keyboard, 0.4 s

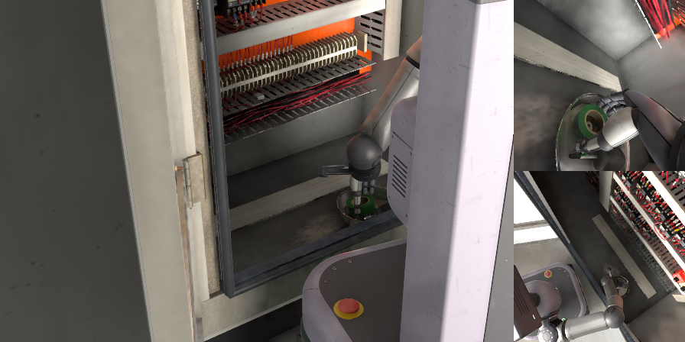R 186 914 1408, 0 100 0, 19 0 98, 69, tips 13 -2 104, 18 80 106, 3 80 105, -11 80 102. Camera 1066, -2 51 86, 100 4 0

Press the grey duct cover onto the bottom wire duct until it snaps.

> r25
